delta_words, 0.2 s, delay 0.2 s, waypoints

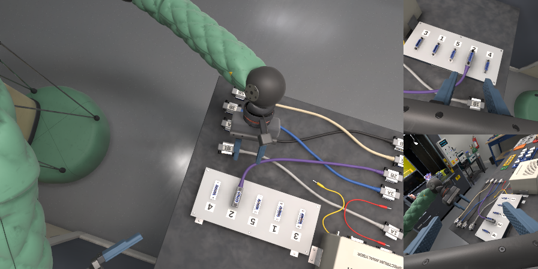R -94 636 -123, 83 25 50, 43 29 -85, 110. L 121 805 108, -8 78 -61, -98 4 19, 47. Camera 1818, 1 98 20, 100 -1 0

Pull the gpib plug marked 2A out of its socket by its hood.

R near 1 tipaway 0 L left 3 down 63 near 68 tipaway 6 cw 4 open 1
